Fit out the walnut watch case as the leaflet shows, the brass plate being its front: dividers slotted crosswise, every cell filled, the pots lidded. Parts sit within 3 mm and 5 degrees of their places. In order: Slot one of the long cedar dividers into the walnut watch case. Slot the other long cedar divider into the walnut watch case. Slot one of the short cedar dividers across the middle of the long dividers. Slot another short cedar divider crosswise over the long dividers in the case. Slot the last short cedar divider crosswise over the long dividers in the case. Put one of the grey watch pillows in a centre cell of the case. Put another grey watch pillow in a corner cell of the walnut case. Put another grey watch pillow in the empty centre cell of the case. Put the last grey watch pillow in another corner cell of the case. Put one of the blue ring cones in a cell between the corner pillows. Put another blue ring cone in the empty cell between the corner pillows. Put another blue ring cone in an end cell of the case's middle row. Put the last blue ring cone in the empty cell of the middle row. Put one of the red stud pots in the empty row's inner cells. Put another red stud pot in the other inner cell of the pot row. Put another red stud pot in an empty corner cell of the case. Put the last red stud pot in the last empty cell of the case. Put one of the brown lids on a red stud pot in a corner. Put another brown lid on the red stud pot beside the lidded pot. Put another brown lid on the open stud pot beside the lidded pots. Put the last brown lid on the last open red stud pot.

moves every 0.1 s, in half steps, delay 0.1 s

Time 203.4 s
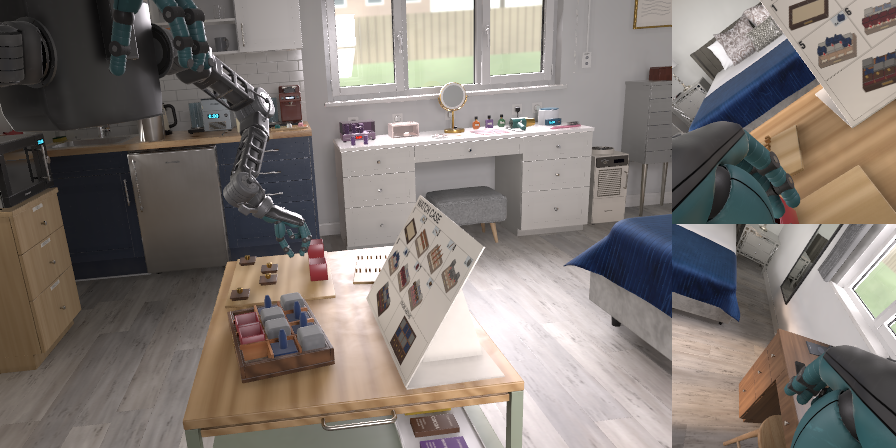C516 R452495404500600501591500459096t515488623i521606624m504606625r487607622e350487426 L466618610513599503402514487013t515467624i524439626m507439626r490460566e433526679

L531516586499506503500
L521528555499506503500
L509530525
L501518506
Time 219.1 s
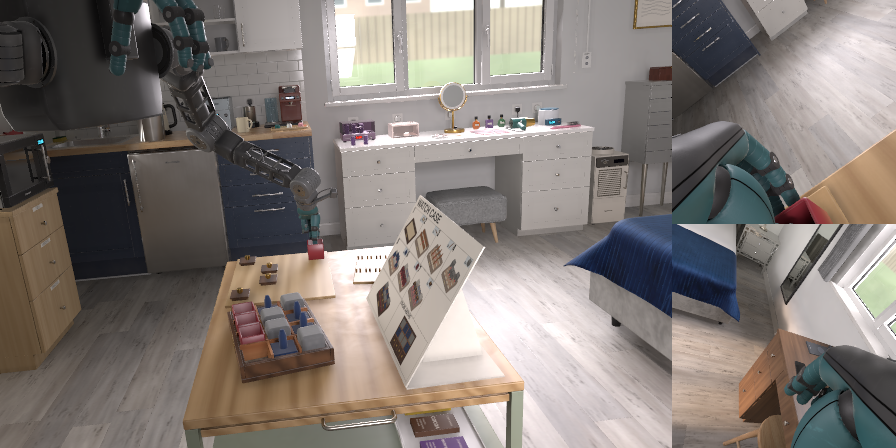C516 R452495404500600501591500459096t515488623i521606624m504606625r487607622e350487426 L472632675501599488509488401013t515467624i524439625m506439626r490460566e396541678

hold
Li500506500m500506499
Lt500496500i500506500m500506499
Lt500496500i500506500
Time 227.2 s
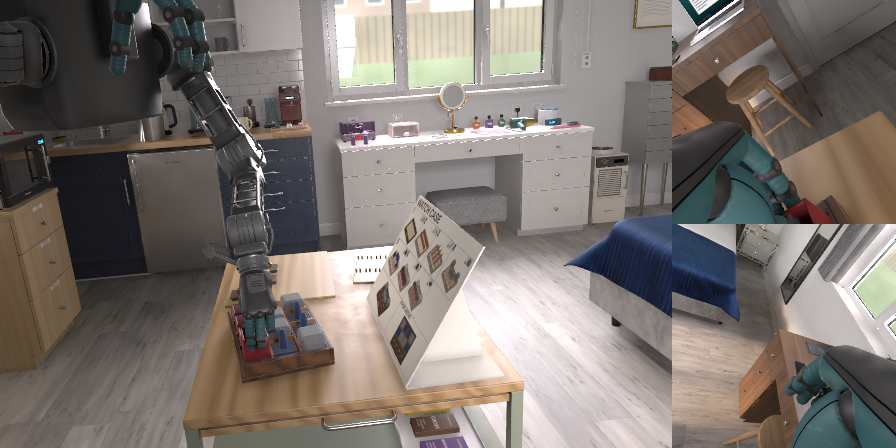C516 R452495404500600501591500459096t515488623i521606624m504606625r487607622e350487426 L452628496496600509471490595000t515461624i524447625m507447625r490457555e434551600

L499520498
L498524496
L499522498
L499516498
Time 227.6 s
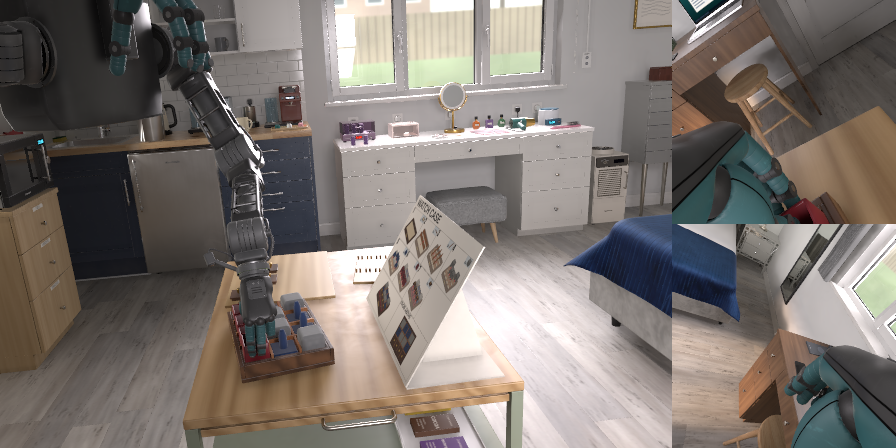C516 R452495404500600501591500459096t515488623i521606624m504606625r487607622e350487426 L452631496496599509471490595000t515461624i524447625m507447625r490457555e433551598

L500510500
hold
hold
hold
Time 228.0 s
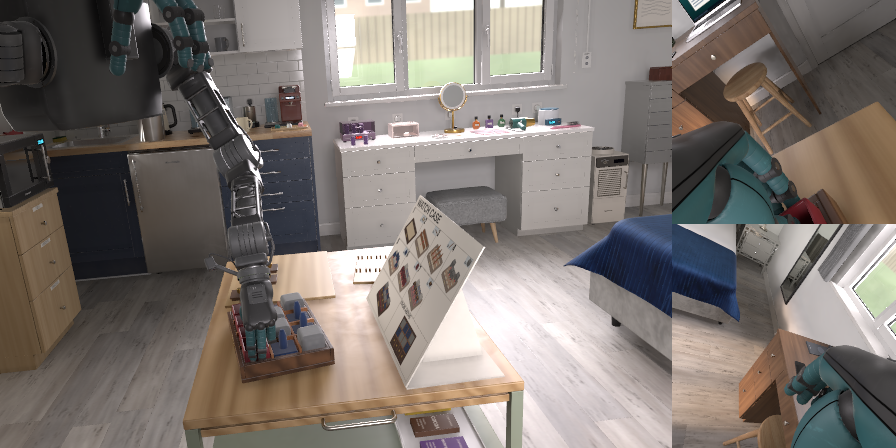C516 R452495404500600501591500459096t515488623i521606624m504606625r487607622e350487426 L452633496496599509471490595000t515461624i524447625m507447625r490457555e433552597

Lt500495499i499503499m500503499
Lt500499500i500501500m500501500
Lt500502500i500498500m500498500
Lt500504500i500496500m500495500
Lt500505500i501491500m500492500r500501502
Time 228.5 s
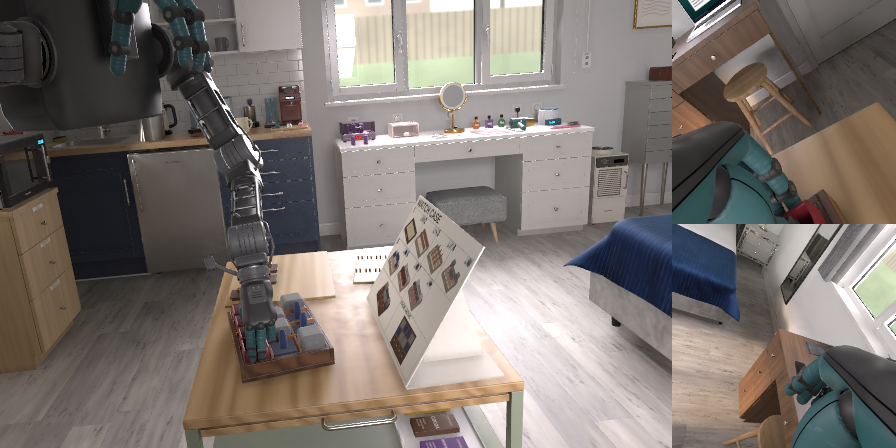C516 R452495404500600501591500459096t515488623i521606624m504606625r487607622e350487426 L452633496496599509471490595002t515463624i524446626m507446625r490457555e433552597

Lt500506500i500493500m500494500r500501505
Lt500502500i500496500r500501505
Lr500501505
Lr500501505
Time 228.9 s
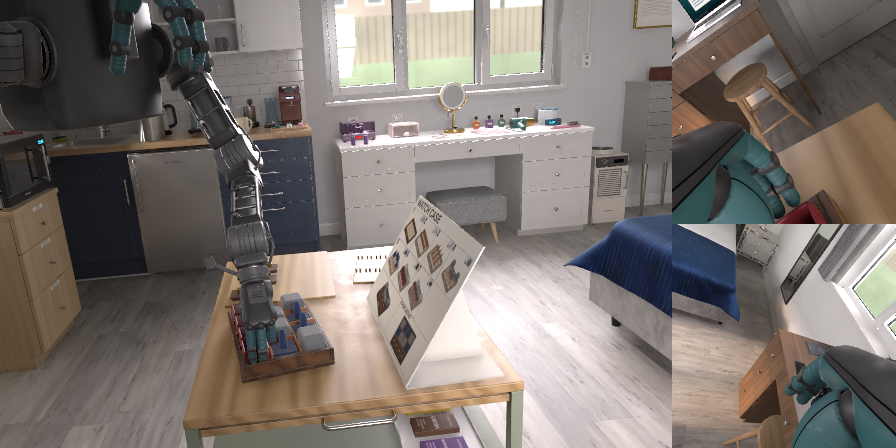C516 R452495404500600501591500459096t515488623i521606624m504606625r487607622e350487426 L452633496496599509471490595014t515468624i524439625m507439625r490458560e433552597

Lr500501504
Lr500501504
L500498500r500501502
L500488500
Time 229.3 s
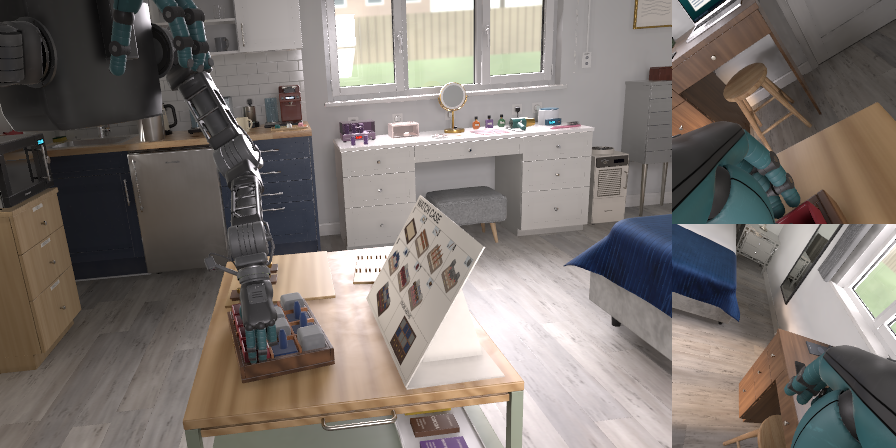C516 R452495404500600501591500459096t515488623i521606624m504606625r487607622e350487426 L452633496496599509471490595013t515467624i524439625m507439625r490459565e433552597

L500474500
L501466502
L501466502
L498472501
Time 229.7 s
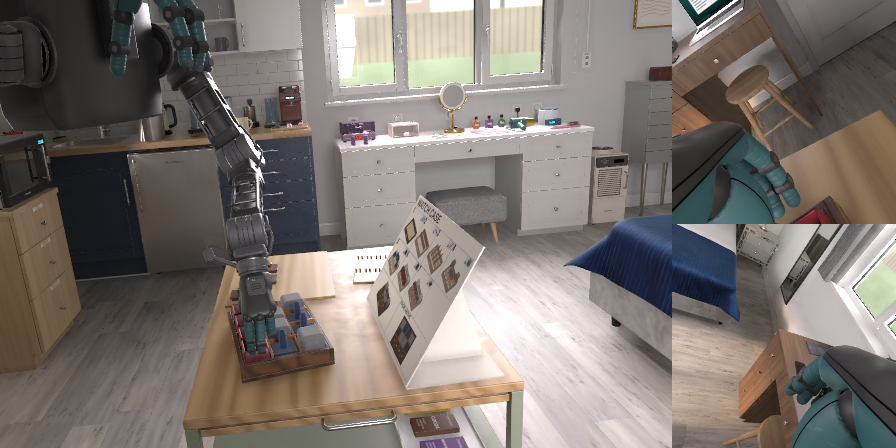C516 R452495404500600501591500459096t515488623i521606624m504606625r487607622e350487426 L452628496496600509471490595013t515467624i524439625m507439625r490460566e434552599

hold
hold
hold
hold
L498478505500492500500t500505500i500496500m500495500
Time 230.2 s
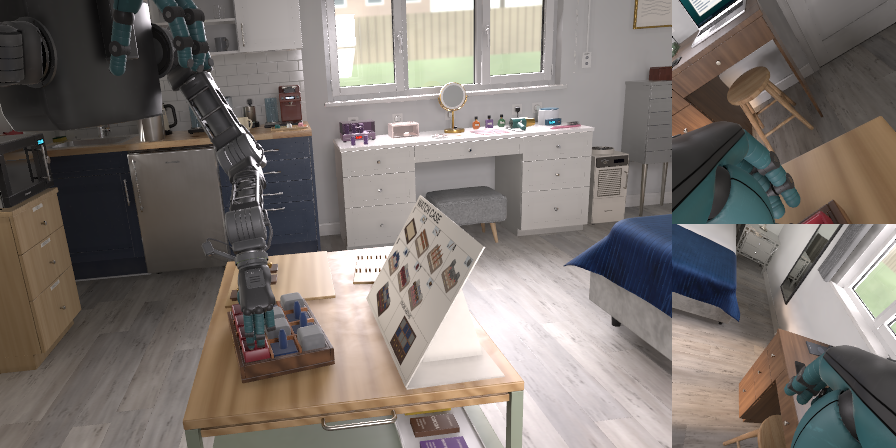C516 R452495404500600501591500459096t515488623i521606624m504606625r487607622e350487426 L452625496496599509471490595013t515467624i524439625m507439625r490460566e434551600

L495456516499482498500
L486454546499470498500t500504500
L478470573499464498500
L471486598499462498500
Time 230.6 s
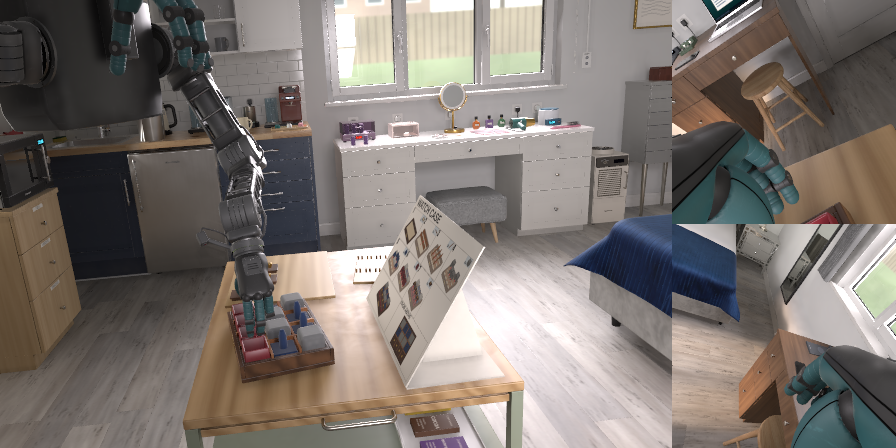C516 R452495404500600501591500459096t515488623i521606624m504606625r487607622e350487426 L451619499496600508461491592021t515471624i524435625m507435625r490460566e433554606

L470496605497464499500
L468504608497464499500e458516603
L469506610500464500500
L469506610500464500500
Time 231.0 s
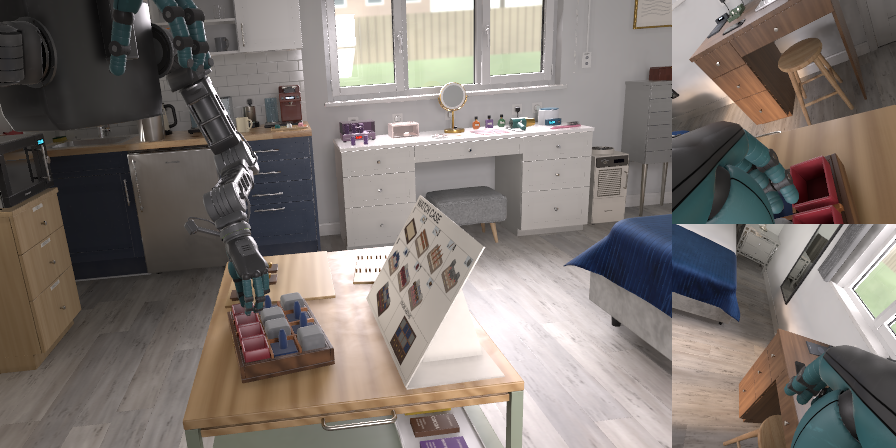C516 R452495404500600501591500459096t515488623i521606624m504606625r487607622e350487426 L446617520496600506439493579022t515472624i524435625m507434625r490460566e425559626

L470504608499464498500
L470504608499464498500
L468504608499464498500
L471504609499464498500e451476586
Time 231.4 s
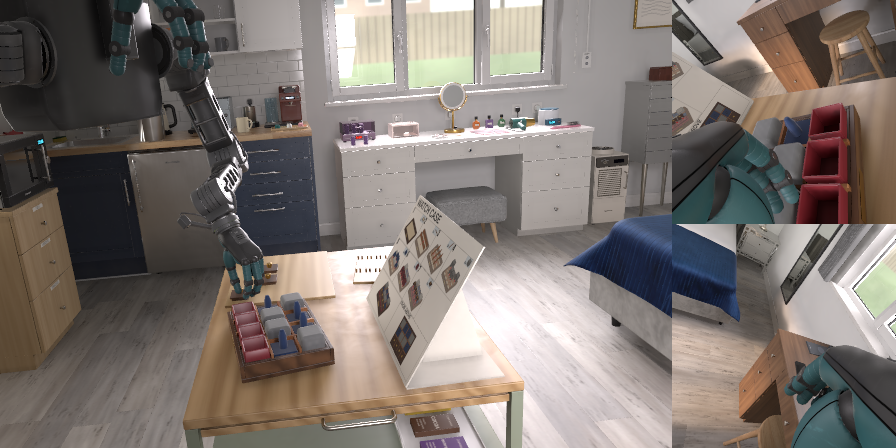C516 R452495404500600501591500459096t515488623i521606624m504606625r487607622e350487426 L439617542496600504421494561022t515472624i524435625m507434625r490460566e415558645

L469506610499464498500e454470582
L471506609499462498500e455464577
L468506608500462500500
L470504608500464500500
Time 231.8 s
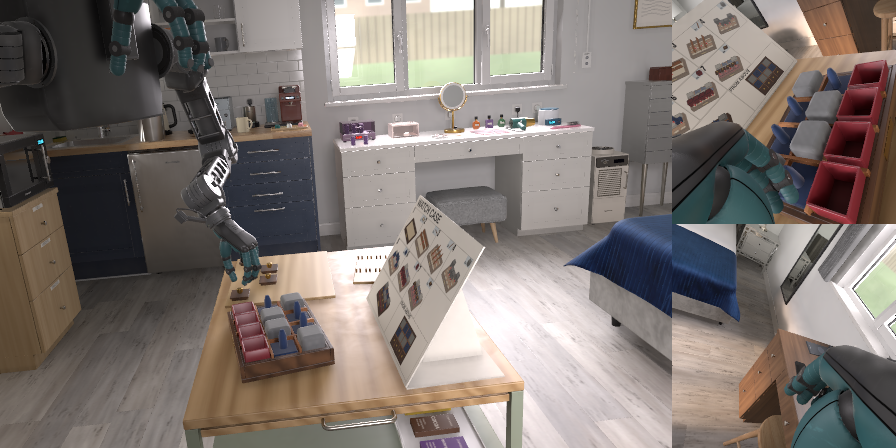C516 R452495404500600501591500459096t515488623i521606624m504606625r487607622e350487426 L433618564497600502408497539022t515472624i524435625m507434625r490460566e405552662

L471506609499464498500
L470508608499464498500
L470514600499464498500e473454551
L478526576501466497500e479474528
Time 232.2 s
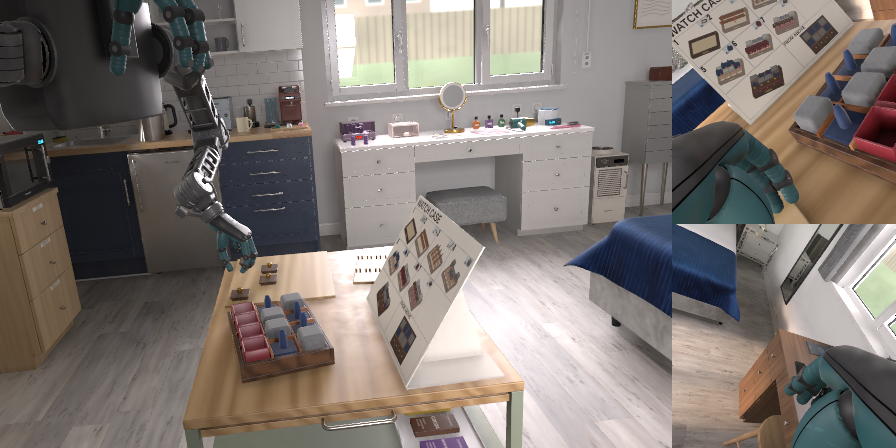C516 R452495404500600501591500459096t515488623i521606624m504606625r487607622e350487426 L427619586498600500401498515022t515472624i524435625m507434625r490460566e397542676

L486538551501472497500e478494505
L493544524500476500500
L497542511500482500500
L499528503500490500500
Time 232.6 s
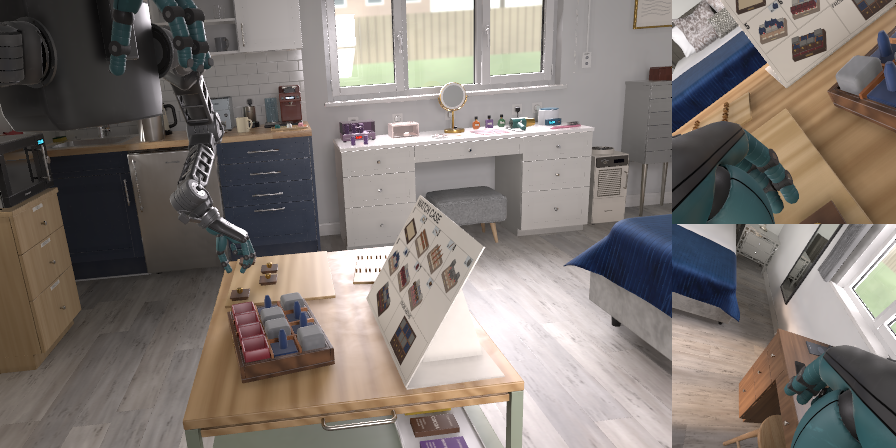C516 R452495404500600501591500459096t515488623i521606624m504606625r487607622e350487426 L424625598500600499400500495022t515472624i524435625m507434625r490460566e393539679

hold
hold
hold
hold
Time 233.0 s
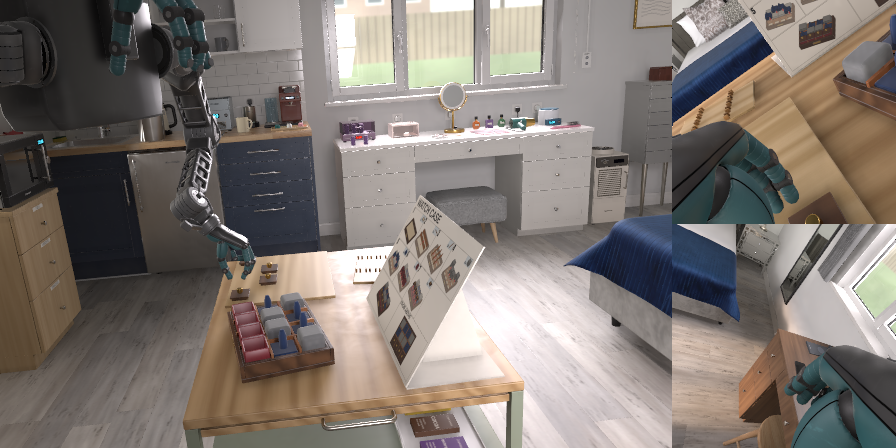C516 R452495404500600501591500459096t515488623i521606624m504606625r487607622e350487426 L424629599500600499400500490022t515472624i524435625m507434625r490460566e391541678

L502510492
L505522484502502499500
L505530484
L502530492500502500500
L499530498
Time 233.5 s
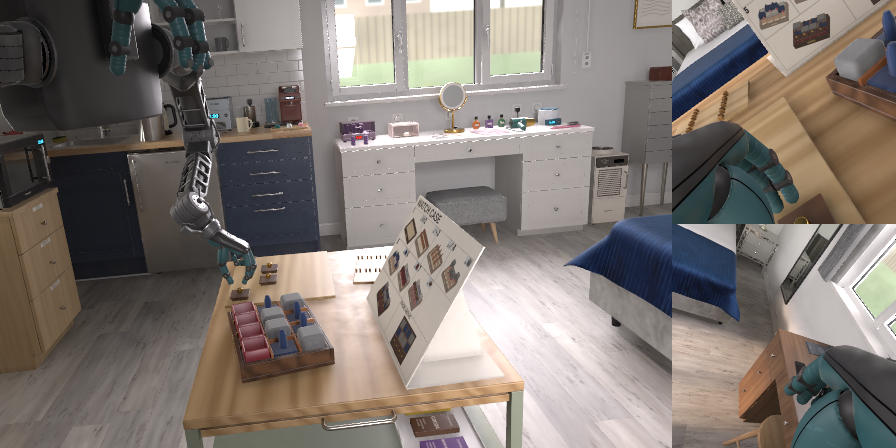C516 R452495404500600501591500459096t515488623i521606624m504606625r487607622e350487426 L425632596500600500400500491022t515472624i524435625m507434625r490460566e390544675

L500526500
L499516498
hold
hold
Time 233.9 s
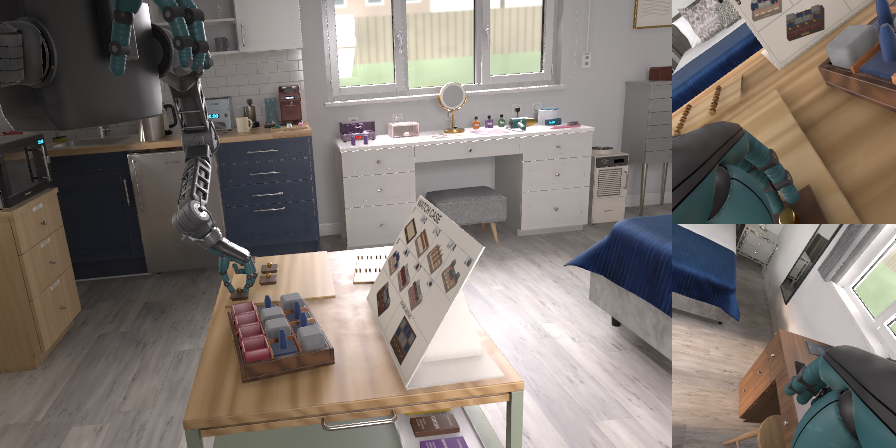C516 R452495404500600501591500459096t515488623i521606624m504606625r487607622e350487426 L425637596500600500400500491022t515472624i524435625m507434625r490460566e390545673

hold
Lt500495500i500505500m500505500
hold
Lt500495500i499506500m500505500
Lt500496500i499506500m500505500
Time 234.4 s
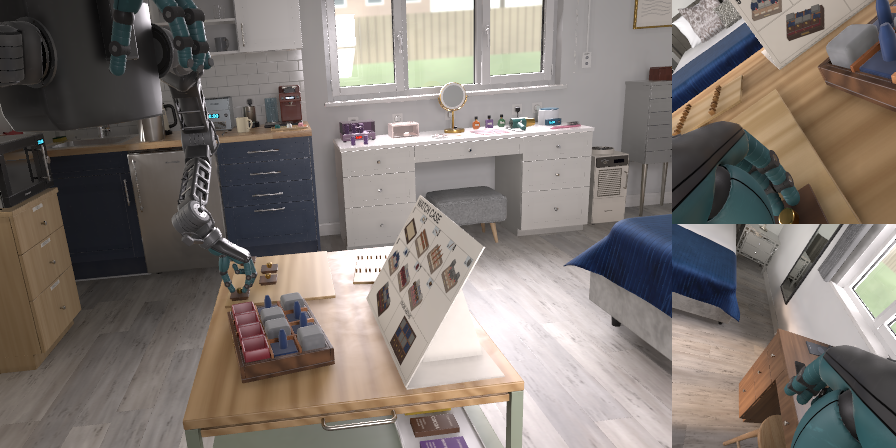C516 R452495404500600501591500459096t515488623i521606624m504606625r487607622e350487426 L425637596500600500400500491015t515468624i524438626m507438625r490460566e390545673

Lt500496500i500506500m500505500
Lt500498500i500506500m499500500
Lt500497499i500502499m499502499
Lt501493497i499502498m499503498r500500498
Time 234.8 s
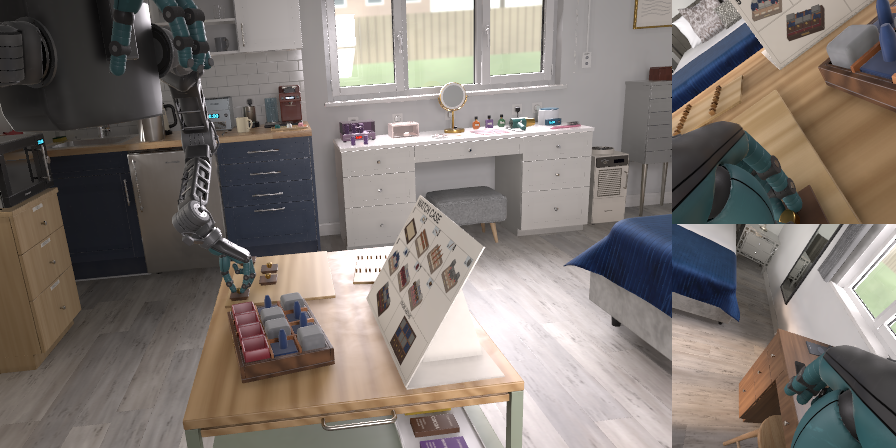C516 R452495404500600501591500459096t515488623i521606624m504606625r487607622e350487426 L425637596500600500400500491009t515466625i524444626m507441626r490460566e390545673

L500496500t501495499i499500499m500503499r500500497
L500472500t501494499i499502500m500504499
L502444499500498500500t500495499i499503499r500500497e507486517
L504416486504494498500r500499498e503492510
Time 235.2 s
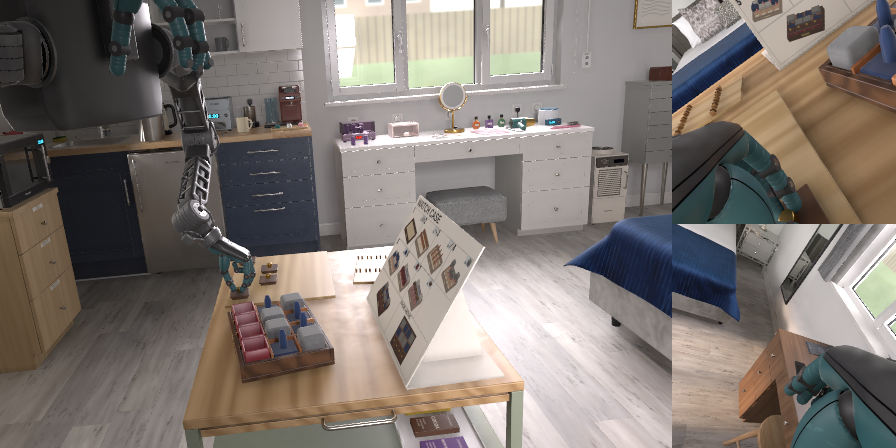C516 R452495404500600501591500459096t515488623i521606624m504606625r487607622e350487426 L425635596500600500400500491008t515465624i524443626m506441626r490460563e390545674

L508404468506490494500e491510487
L514418433508488493500e479542445
L519446405510486493500t500494498r500500499e479566407
L527470385508488493500t500493498m500504498
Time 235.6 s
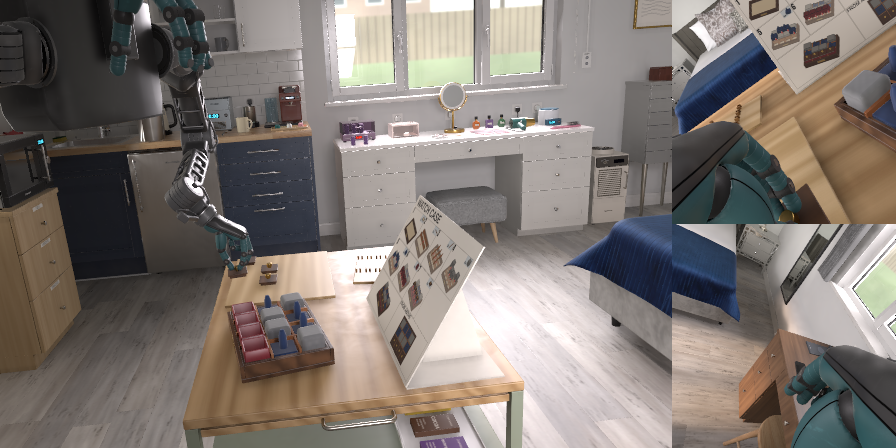C516 R452495404500600501591500459096t515488623i521606624m504606625r487607622e350487426 L426619590503600503401503486008t515465625i523444625m506441626r490459561e388547671

L526484381508488493500t500495499i500502500
L527492383508490493500
L527496383506490494500m500503499e510542363
L525504391506490494500e516528371
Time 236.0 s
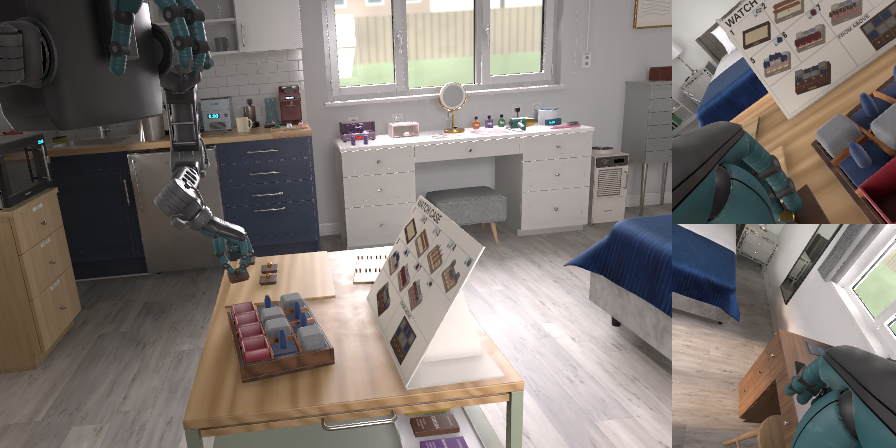C516 R452495404500600501591500459096t515488623i521606624m504606625r487607622e350487426 L431615567506599510403508477008t515466625i524444626m506441625r490459560e386560645

L521516404506490494500e515516385
L513532436504490495500t500493498i499503499m500504498e510508417
L505540468503492496500r500500499
L502530492
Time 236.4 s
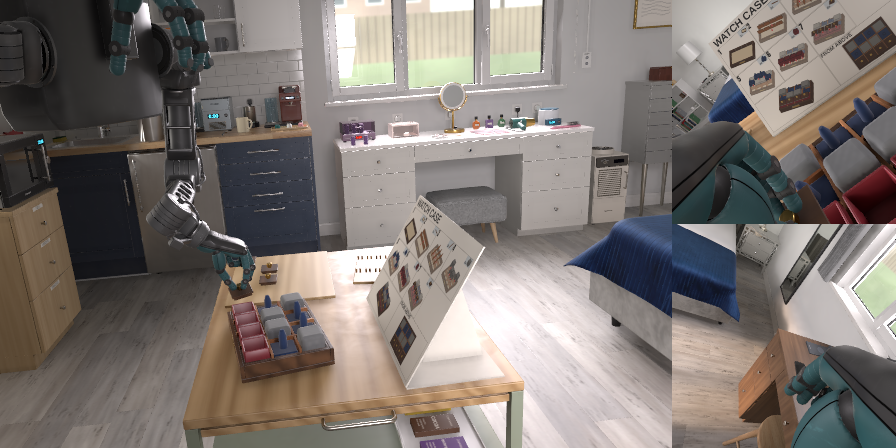C516 R452495404500600501591500459096t515488623i521606624m504606625r487607622e350487426 L435618548509599515405513471008t515465625i524444626m506441626r490459560e389564622

L502512499r500499499
hold
hold
Lt499495498i500502499m500503499
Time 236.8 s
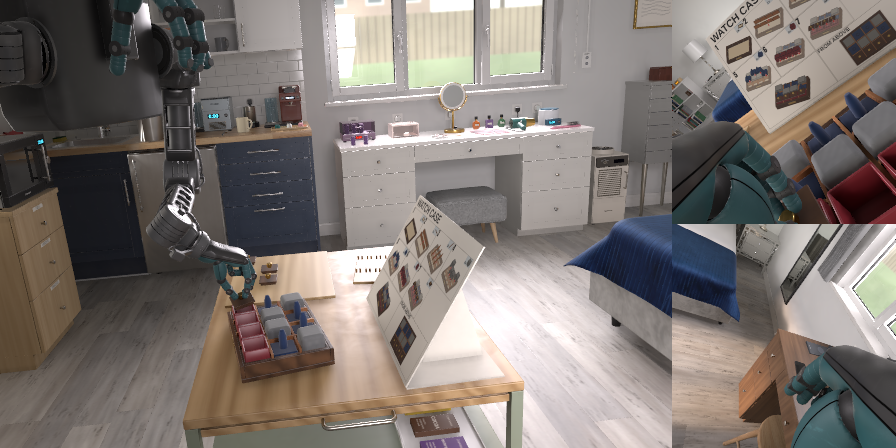C516 R452495404500600501591500459096t515488623i521606624m504606625r487607622e350487426 L435622547509598515406514469008t515465625i524444626m506441625r490458559e389564620

L499502503502506499500
L499504507506516499500r500501501
L499508507507520501500t500495499
L500512504
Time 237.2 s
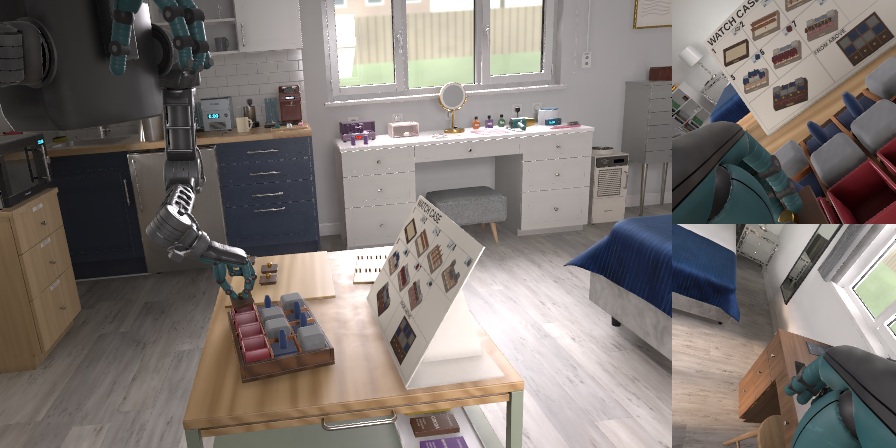C516 R452495404500600501591500459096t515488623i521606624m504606625r487607622e350487426 L435622548510598516405515474008t514465624i524444625m506441626r490458559e389564621

L500512496
L496508489
L495504491495500503500
L499506498484500509500
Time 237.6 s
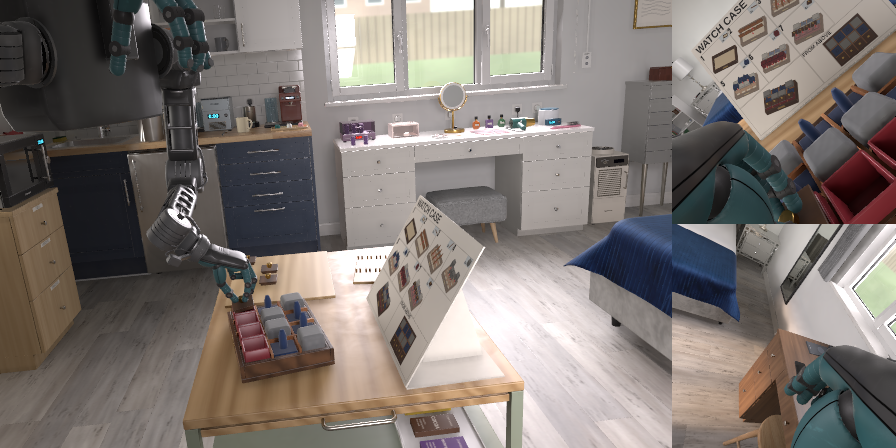C516 R452495404500600501591500459096t515488623i521606624m504606625r487607622e350487426 L435625548511598518403514479008t514466625i524444625m506441626r490459560e390564622

L503510510478500514500
L506512515475500516500
L507510512480500513500t501494498m500504498
hold
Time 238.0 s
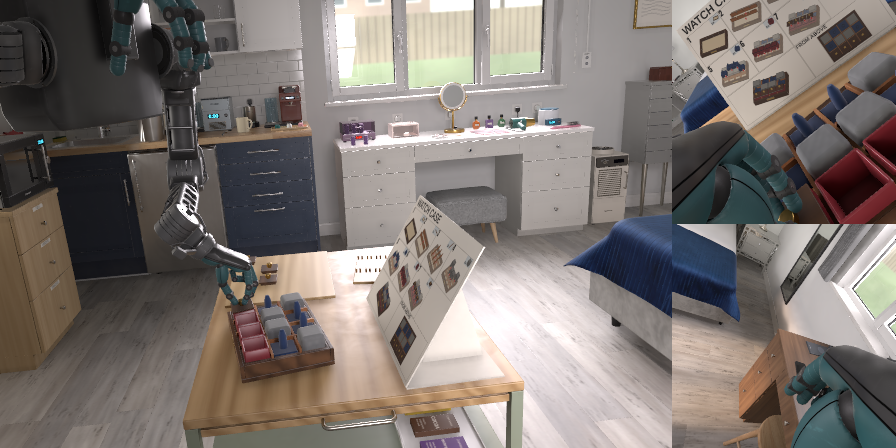C516 R452495404500600501591500459096t515488623i521606624m504606625r487607622e350487426 L435626548503600505403504478008t515465625i524444625m506441626r490459560e389564627

L501502502496500502500i499503499m500505498
hold
Lm500504499
Lt500495499i499502500m500503499
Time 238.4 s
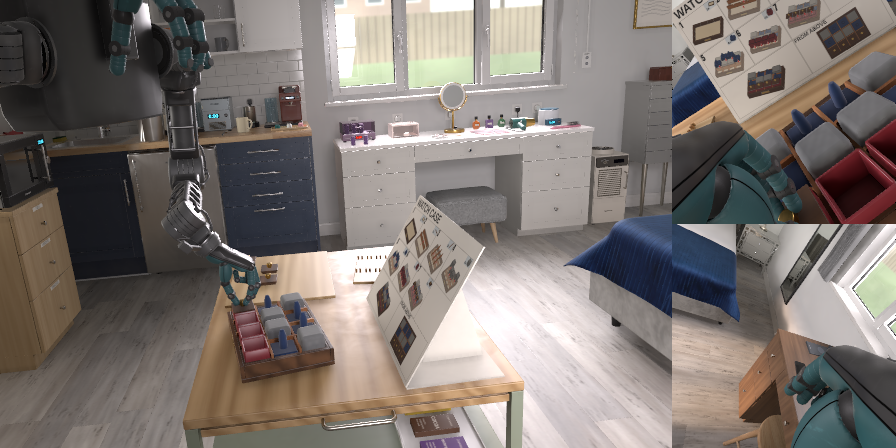C516 R452495404500600501591500459096t515488623i521606624m504606625r487607622e350487426 L436627549500600500403500478007t515465624i524444625m506441625r490459560e389564630

Lt500498500i500501500m500501500
Lt500501500i500499500m500499500
Lt500503500i500496500m500497500
Lt500505500i500494500m500495500
Lt500507500i500490500m500493500r500501503
Lt500504500i500493500m500496500r500501504
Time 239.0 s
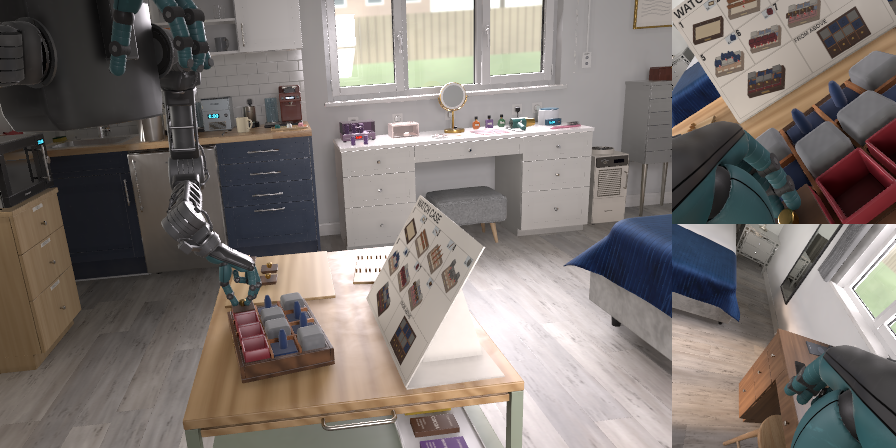C516 R452495404500600501591500459096t515488623i521606624m504606625r487607622e350487426 L436627549500600500403500478015t515469625i524440626m506437626r490459560e389564630

Li500496500r500501504
Lr500500503
L500496500
L500490500
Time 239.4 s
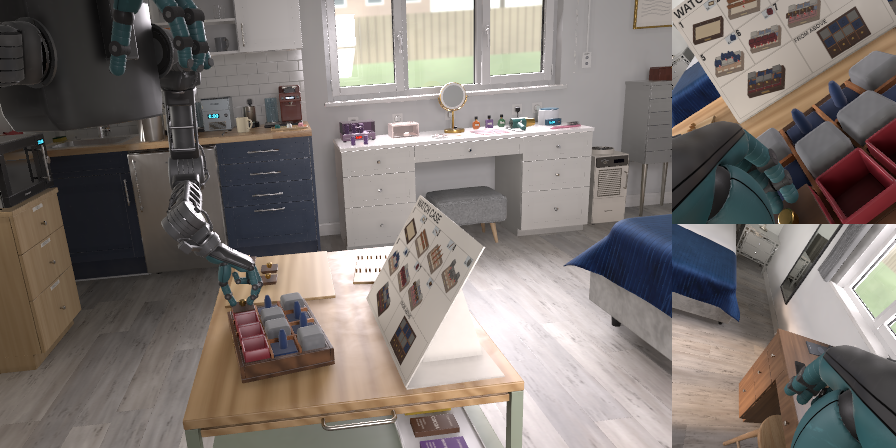C516 R452495404500600501591500459096t515488623i521606624m504606625r487607622e350487426 L436627549500600500403500478023t515472625i524434626m506434626r490460565e389564630

L500468500r500500501
L501448506
L501440531500502500500e502494538
L502448563500504500500e505488568
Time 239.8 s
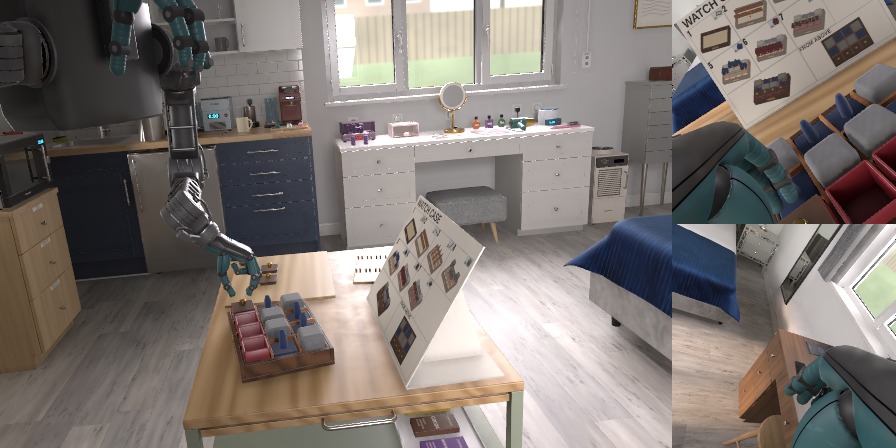C516 R452495404500600501591500459096t515488623i521606624m504606625r487607622e350487426 L436619549500600500403500478023t515472625i524434626m506434626r490460566e389564631

L505472593500506500500e504478596
L505496609500506500500e500466609
L505510618e503456614
L506512620501504502500
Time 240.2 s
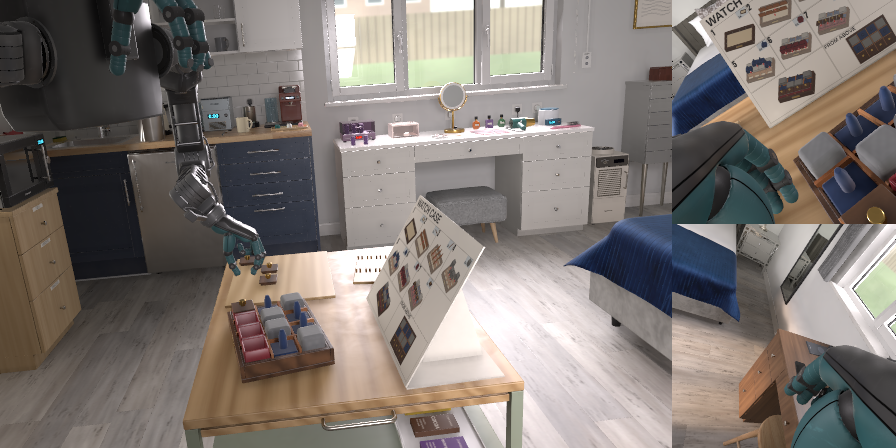C516 R452495404500600501591500459096t515488623i521606624m504606625r487607622e350487426 L437614568500600499402500482023t515472625i524434626m506434626r490460566e389559648

L508512619501504502500
L508512619500504500500
L505512618502504499500
L503512619503506501500e531410595
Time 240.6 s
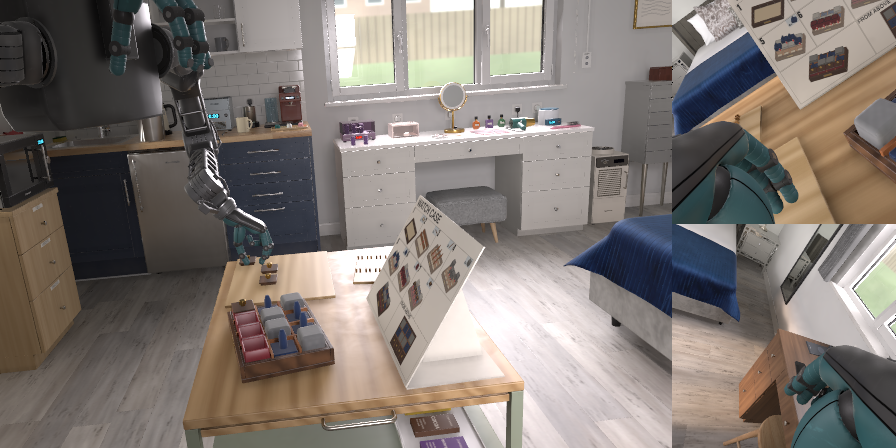C516 R452495404500600501591500459096t515488623i521606624m504606625r487607622e350487426 L438616592500600499401500485023t515472625i524434626m506434626r490460566e391547671

L505512618e539402588
L507514617500504500500
L504528600500504500500
L503542576500504500500
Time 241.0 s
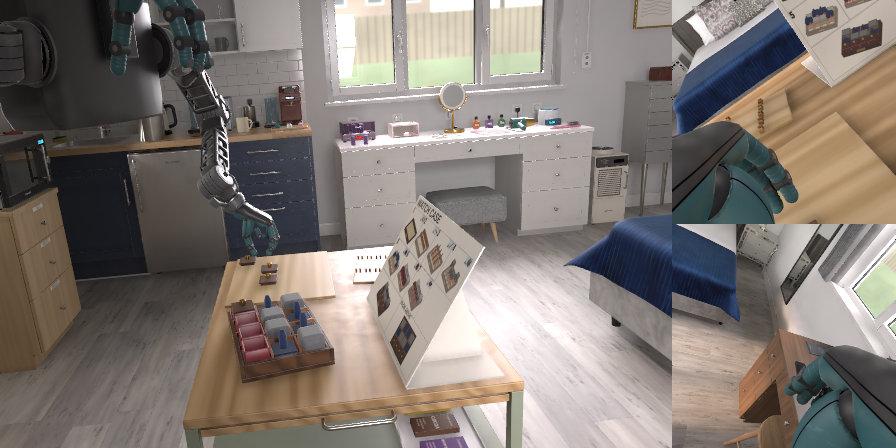C516 R452495404500600501591500459096t515488623i521606624m504606625r487607622e350487426 L440618615500600500401500489023t515472625i524434626m506434626r490460566e398528689

L502552545500504500500
L500548521
L498532505
L500512500
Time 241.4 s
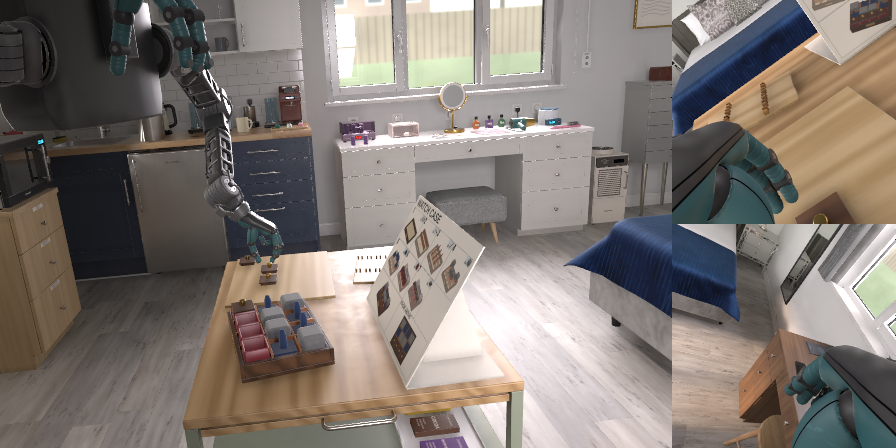C516 R452495404500600501591500459096t515488623i521606624m504606625r487607622e350487426 L440628624500600500400500491023t515472625i524434626m506434626r490460566e399523691

hold
hold
hold
L504510486500502500500
L505522477
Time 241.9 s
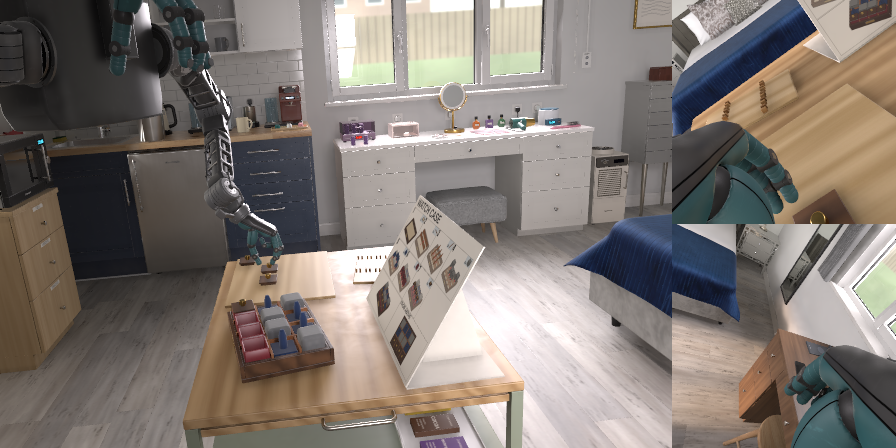C516 R452495404500600501591500459096t515488623i521606624m504606625r487607622e349487426 L440628624500600500400500491023t515472625i524434626m506434626r490460566e399524691

L505530477500502500500
L502530487
L503530496
L501528497e501518488
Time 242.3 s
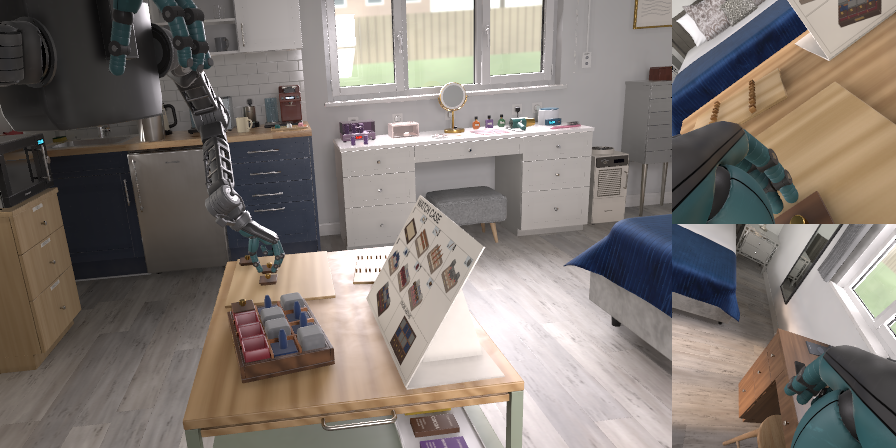C516 R452495404500600501591500459096t515488623i521606624m504606625r487607622e349487426 L441633620500600500400500492023t515472625i524434626m506434626r490460566e397530687

L499518498
L500506500
hold
hold
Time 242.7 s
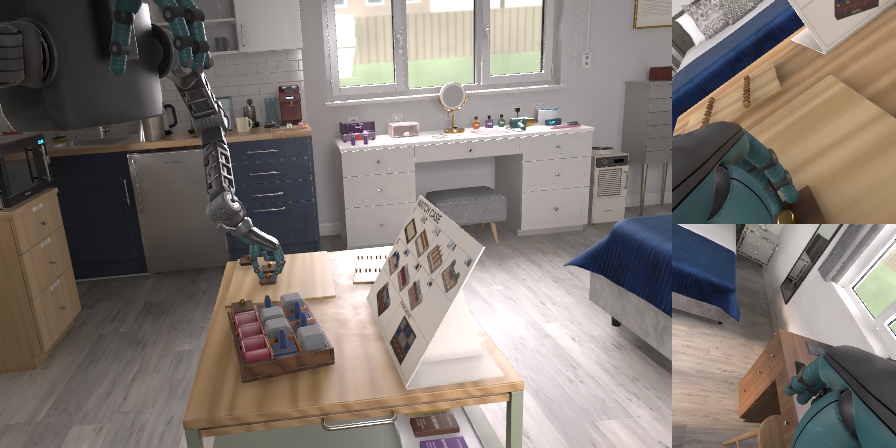C516 R452495404500600501591500459096t515488623i521606624m504606625r487607622e350487426 L441637620500600500400500492023t515472625i524434626m506434626r490460566e397532686

hold
Lt500494500i500506500m500506500
hold
Li500506500m500506500
Lt500495500i500506500m500506500
Lt500495500i500506500m500506500
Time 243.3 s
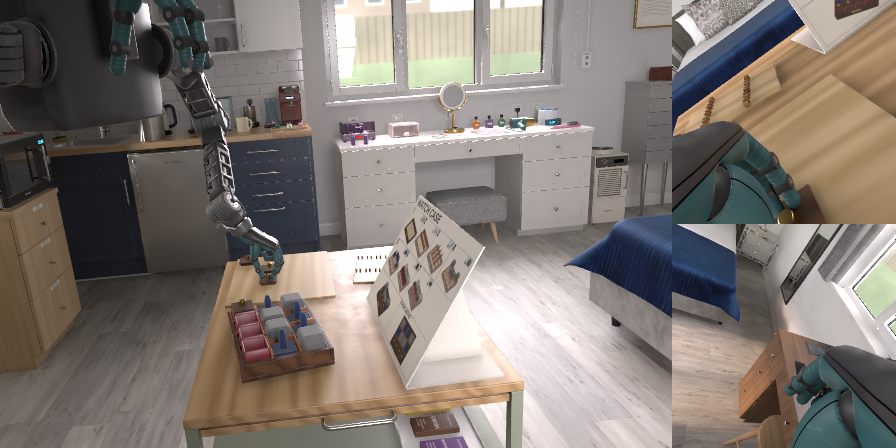C516 R452495404500600501591500459096t515488623i521606624m504606625r487607622e350487426 L441637620500600500400500492012t515467625i524440626m506440626r490460566e396532686

Lt500500499i500506500m500501500
Lt500500499i500507499
Lt500493498i499502499m500505498
Lt501489498i499501499m500506498r500500497
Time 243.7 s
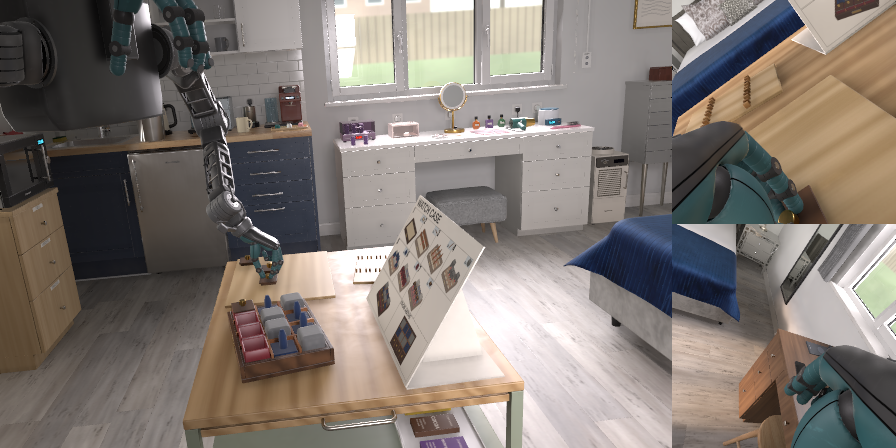C516 R452495404500600501591500459096t515488623i521606624m504606625r487607622e350487426 L441637620500600500400500492009t515468625i524445626m506441626r490460566e397532686

Lt501491498i499499499m500505498
L500486500t501493498i499501499r500500497
L501460502r500499497
L502430495502498499500
